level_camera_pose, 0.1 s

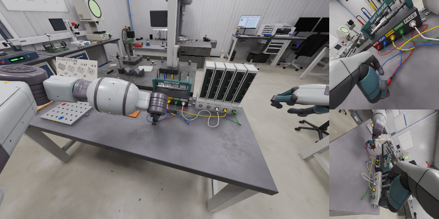R 466 278 330, 13 85 51, -85 -17 50, 9, tips 25 37 133, 26 80 135, 9 54 93. L -70 502 484, -21 98 1, 14 4 -99, 9, tips 24 -37 133, 26 -79 135, 9 -54 92. Base. Camera 534, 0 65 76, 100 0 0
R617570332513585551415483550009t500500500i500500500m500500500 L483625371479598501514504401009t500500500i500500500m500500500 B500500500

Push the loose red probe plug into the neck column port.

Ri500501500 L483627371480598502512504401009i500499500m500500499
